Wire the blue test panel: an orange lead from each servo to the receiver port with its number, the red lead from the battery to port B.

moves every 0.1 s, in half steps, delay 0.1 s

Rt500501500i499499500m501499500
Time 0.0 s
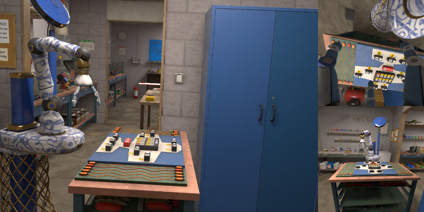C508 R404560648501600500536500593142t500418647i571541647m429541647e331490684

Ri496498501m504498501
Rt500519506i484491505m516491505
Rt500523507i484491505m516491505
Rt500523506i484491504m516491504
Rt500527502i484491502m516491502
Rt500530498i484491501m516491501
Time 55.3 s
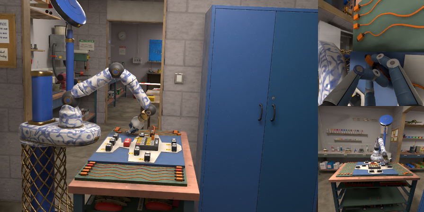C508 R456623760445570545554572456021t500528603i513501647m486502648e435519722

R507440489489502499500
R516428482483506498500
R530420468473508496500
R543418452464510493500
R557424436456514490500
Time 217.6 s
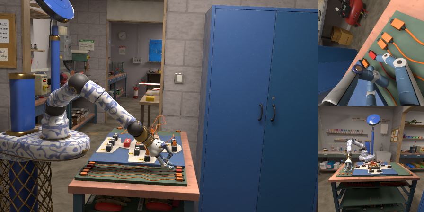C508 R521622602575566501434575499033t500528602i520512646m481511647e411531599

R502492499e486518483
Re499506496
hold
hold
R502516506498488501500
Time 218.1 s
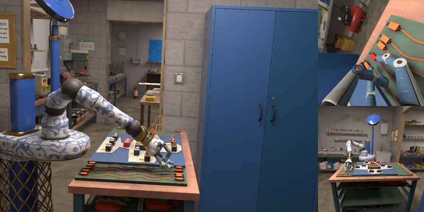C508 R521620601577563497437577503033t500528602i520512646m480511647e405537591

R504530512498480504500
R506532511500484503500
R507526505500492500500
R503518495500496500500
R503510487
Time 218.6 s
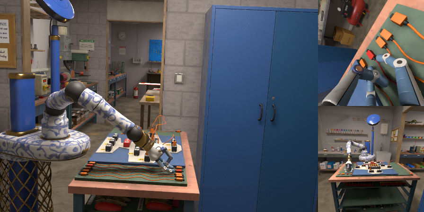C508 R523627603576565505435576496033t500528602i520512646m480511647e408539592

R503502482
R502500480
R502500493i501500501
R503500507
R509500514
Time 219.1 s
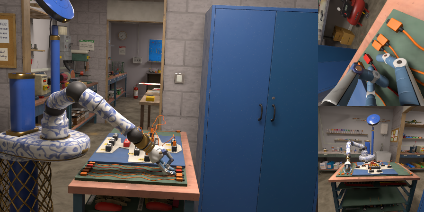C508 R523628600576565505435576495034t500528602i520511647m480511647e410540593

R513500513
R519502508i499501499
R523502502i498502499
R520502502
R514504501i500503500m501501500
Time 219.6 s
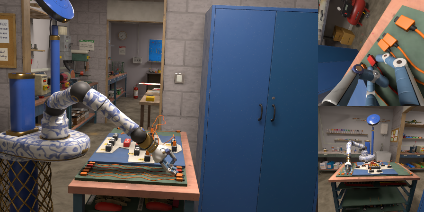C508 R528628602576565505435576495032t500528602i518511646m480511647e414540596

Ri502504501
Ri504505502m501502500
Ri505505503m500503501
Rm500504501
Ri493497501m507498501
Ri493496501m507497501
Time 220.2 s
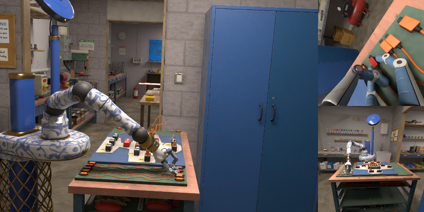C508 R529628602576565505435576495032t500528602i518511646m482511647e415540598

hold
Ri493496500
Ri493498500
Ri491498499
Ri491499498
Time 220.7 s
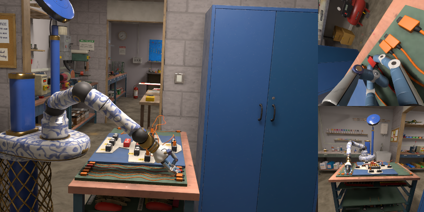C508 R529628602576565505435576495024t500528602i513506649m485507648e415540597

hold
hold
Ri493500498m505501499
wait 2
Ri489496494m513495495
hold
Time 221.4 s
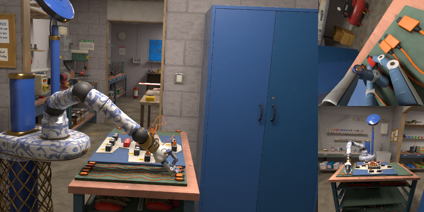C508 R529628602576565505435576495024t500528602i512506649m484507648e415540597

Rm513496495
Ri489499495m512498496
hold
hold
hold
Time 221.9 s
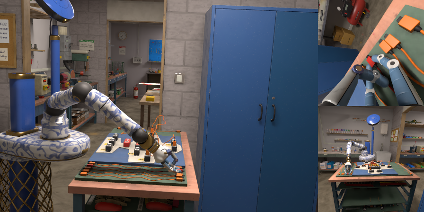C508 R529628602576565505435576495022t500528602i513503648m485505649e415540597

hold
hold
Ri487498494m515496494
Ri486498493m516496493
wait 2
Rm515498494
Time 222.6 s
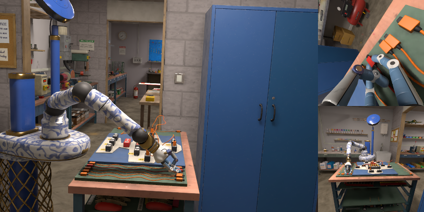C508 R529628602576565505435576495022t500528602i513503648m485504648e415540597

hold
hold
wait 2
R500494500
R500488500
R500476500
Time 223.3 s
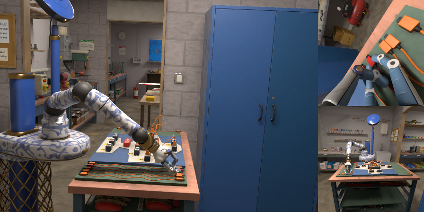C508 R529628602576565505435576495022t500528602i513503647m485504648e415540597

R500462500
R498440504495498504500
R495424507489496506500
R489412519482494509500
R478408530476490514500
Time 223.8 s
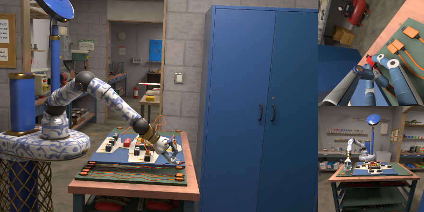C508 R529616603575566504434575492022t500528602i513503647m485504648e417526608

R465414549465486520500
R453424563459482526500
R439442577455478531500
R428456589454476535500
R423468598452476536500
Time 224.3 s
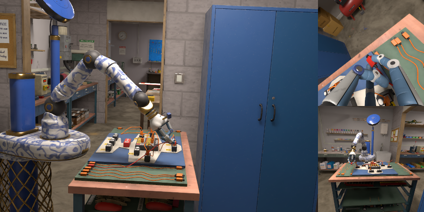C508 R518595616562578492426555462022t500528602i513503647m485504648e416503647

R421474603453476538500
R421478603457474540500
R421480603459472541500
R421482603460472543500
R422484604461472544500
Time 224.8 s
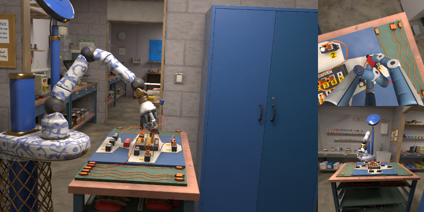C508 R497588642539588472428510431022t500528602i513503647m485504648e403497680

R421494603462472546500
R422504601465472546500
R424518600469472548500
R426530599471474550500
R434546590475476549500
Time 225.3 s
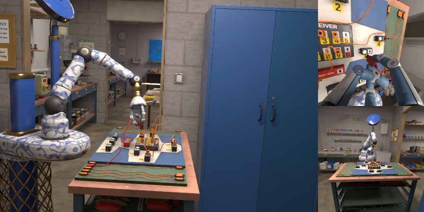C508 R475589671512586450457459420022t500528602i513503647m485504648e394501700

R442560578478478546500
R453566559482482538500
R462564546488486530500
R477556529494492521500
R489548514496496511500
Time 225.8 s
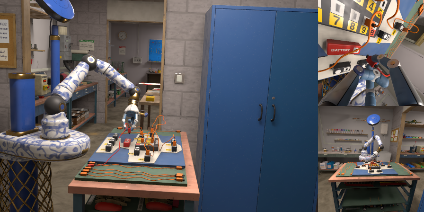C508 R461603688494577437488436424022t500528602i513503647m485504648e399513713

R495534507
R497520503
R499508498
R502504499
hold
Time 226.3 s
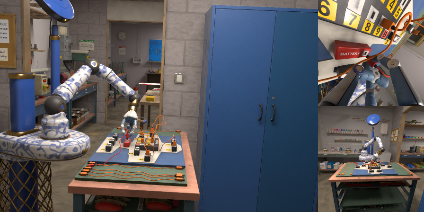C508 R461610689492576435491435425022t500528602i513503647m485504648e400516715

R500500500
hold
hold
R499502498498500501500
R497506497
R497508497496498501500
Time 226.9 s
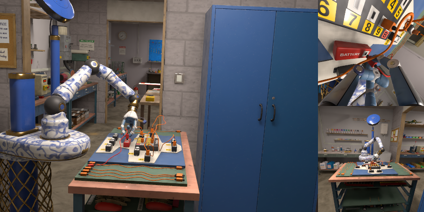C508 R460610689492576435491435425022t500528602i513503647m485504648e400516715

R497508497496498501500
R497510500
R499510498
R499512498
R500514500
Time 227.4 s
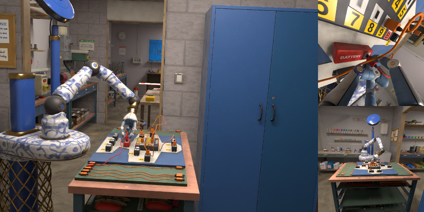C508 R460613688492574434492433426022t500528602i513503647m485504648e401518716

R500516500
R500520500
R498522501
R500520503
hold
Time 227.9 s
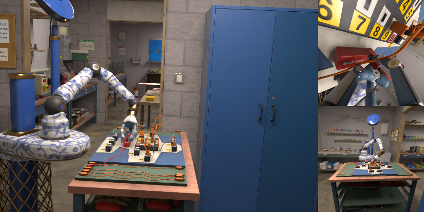C508 R460617689492574433492433426023t500528602i513504647m486507649e402521718

hold
R500500497
R499494498
hold
hold
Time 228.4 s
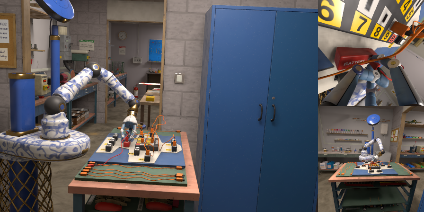C508 R460617689492574433492433426022t500528602i513503647m485506649e402521717

hold
R500498500
Ri505503499m495503500
Ri506504499m493504499
Ri506504499
Ri507505500m494504500
Rt500500499i504505501m499502500
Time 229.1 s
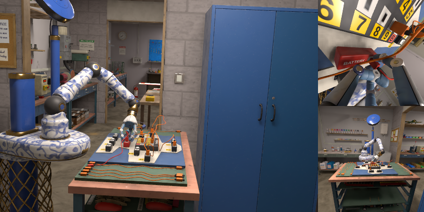C508 R460617689492574434492433426029t500528602i517506646m481508648e402521717

Ri502504501
Ri499503500m502501499
hold
Rt500500501i499501500
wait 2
R500486500
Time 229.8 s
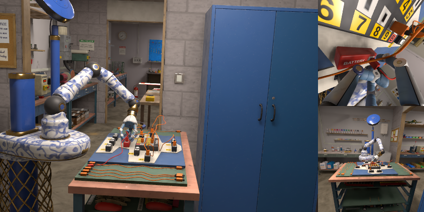C508 R460617689492574434492433426033t500528602i520511647m480511647e402521717

R500472497
R501470494
R500476490
R501486492
R500494497
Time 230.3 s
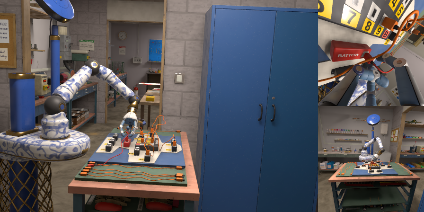C508 R460611687492575434492433426033t500528602i520511647m480511647e400517715

R500498500
hold
hold
hold
Ri493496500m507496500
Ri486492493m514492493
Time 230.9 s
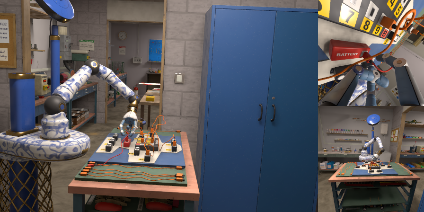C508 R460611687492574434492433426033t500528602i520511647m480511647e400517715

Ri486492493m514492493
Ri487492492m514492492
Ri487493491m513493491
Ri487494491m513494491
Rm513496492
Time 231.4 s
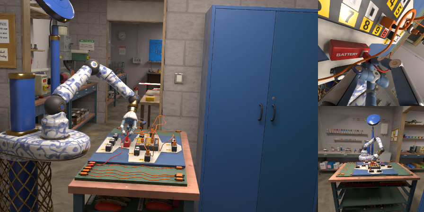C508 R460610687492574434492433426014t500528602i508503641m492503642e400517715

Rt500500499i488497493m512497493
Rt500499497
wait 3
R500504500
R500506497
R500512497
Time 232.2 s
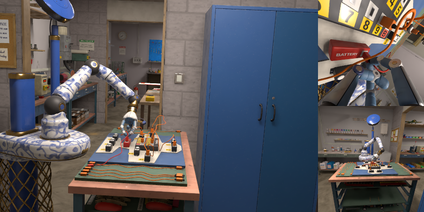C508 R460611687492574434492433426013t500527599i508502641m493502641e400517715

R500518497
Rt500501502
R500512500t500500499i489494493m512494493
hold
Ri489494493m512494493
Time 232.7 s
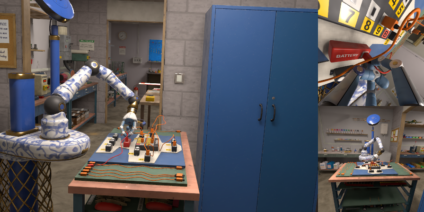C508 R460612687492574433492433426015t500528600i508505641m492505641e401518716

hold
R502504499t500500501
R502500499
R502500499
Rt500501502
Rt500501502
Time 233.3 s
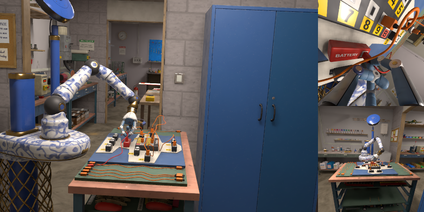C508 R460611687492574434492433426014t500527600i507503641m492503641e400517715

hold
Rt500500499i506503500m496503500
R501502502t500499498i506504499m494504499
Ri506504499m494504499
Ri506504499m493503499
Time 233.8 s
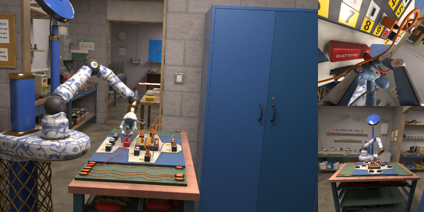C508 R460612687492574434492433426020t500528600i511506640m488505640e400517715

Ri510506503m490506503
Rt500500501i507504505m494505505
Rt500501501i502501503m499502503
Rt500501502i499500503m501500503
Rt500501502i500500503m501500503
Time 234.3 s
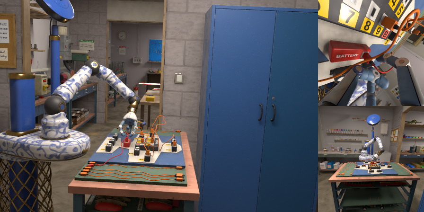C508 R460612687492574434492433426032t500528600i519511643m480511644e400517715

hold
Rt500500501
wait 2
R501494502
R501488504
R500480510
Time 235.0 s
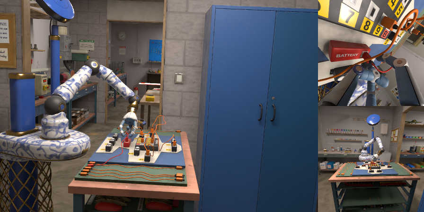C508 R460611687492574434492433426033t500528602i520511646m480511647e400517715

R501468514
R502454512501498504500
R498444504505496509500
R493440488508490517500
R488440469514484524500
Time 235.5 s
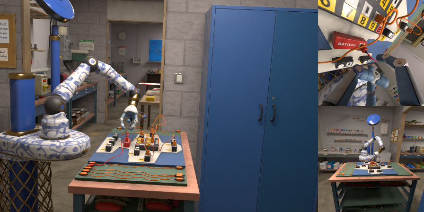C508 R459598689490576436499435424033t500528602i520511646m480511647e398510710

R480448444520476535500
R476458422526472541500
R471468407531466545500
R469478399535464544500
R469488394538462544500
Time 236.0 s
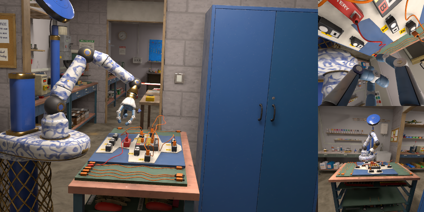C508 R453589671479584450536459416033t500528602i520511646m480511647e397498693

R469496394540460543500
R468506397541460541500
R469516399543460537500
R469528399545460536500
R471538400546458532500
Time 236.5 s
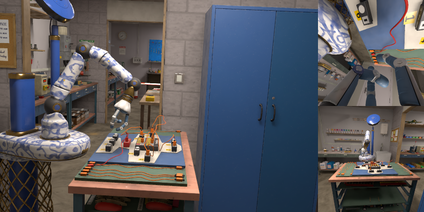C508 R443592642460588474573514434033t500528602i520511646m480511647e401493671

R470546403547458529500
R472550405550460527500
R473554409549462525500
R475556418548466521500
R474556433540472514500e551546446
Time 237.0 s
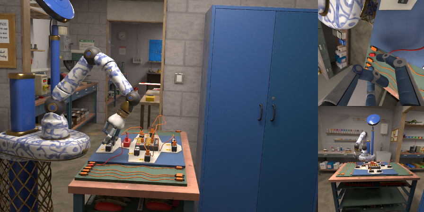C508 R436604620445584493582551472033t500528602i520511646m480511647e414500659

R477556446530478509500
R482548465521484506500
R488540479511490504500
R492528491504496502500
R496518498
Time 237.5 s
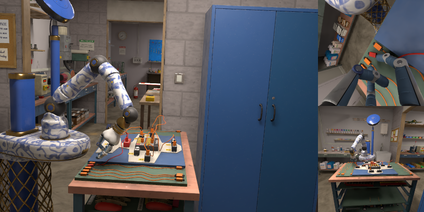C508 R431616609439579502579561497033t500528602i520511646m480511647e424510647

R498508501
hold
R500500500
hold
R497502500
R487512497
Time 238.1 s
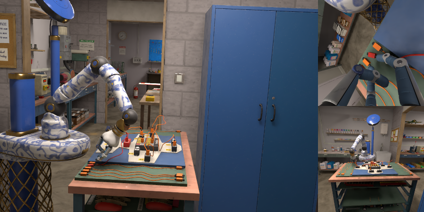C508 R430618609439579502579561497033t500528602i520511646m480511647e425511647

R475522495502498499500
R465532492
R465534492
R476530496
R489524499
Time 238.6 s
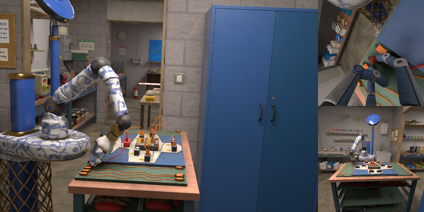C508 R423625608439580502580561498033t500528602i520511646m481511647e426513645

R496520498m498502500
R496520498i503506502m494506502
Ri506513504m494506502
Ri508519505m496503502
Ri509519505m495504503
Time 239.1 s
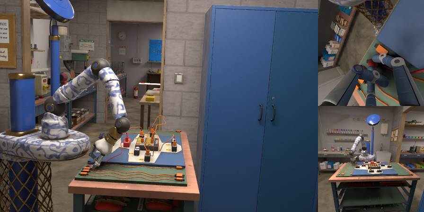C508 R423628607440580503580560498028t500528602i515503643m482511646e427514643

Ri509519505m494505504
Ri509519505
Rm493505504
R498512501497500503500i509519504m491506503
R500512500497500505500m490507503
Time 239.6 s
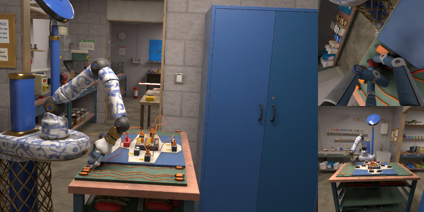C508 R422627607440580503580560499028t500528602i516505644m481511647e427514643

R503512497496498514500m489507503
R505510496496498521500i509519504m489508502
R506512498496498521500i509519504m491508502
R503514497497498515500i509519504m495508501
R500510500498498510500i507512503m499509502
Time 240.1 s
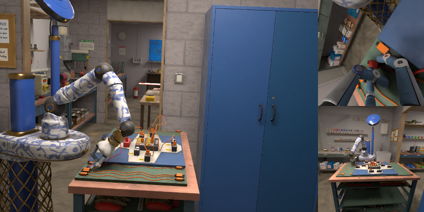C508 R423628607431572501572569499035t500528602i519512645m477510646e431519644

R499510498498500504500i505510503m502510502
Ri503507503m505511502
Ri501505503m507510502
Ri492498501m511504501
Ri493498501m510502501
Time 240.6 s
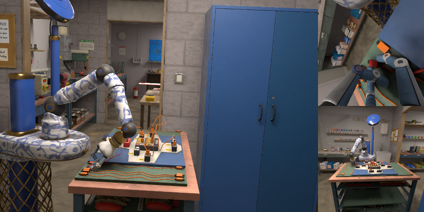C508 R423628606429570501570571498032t500528602i519511646m480510647e433521644

Ri492498501m510503500
Ri492499500m511504500
Ri491501500m512505500
Ri490502500m513506499
Ri488504500m514506498
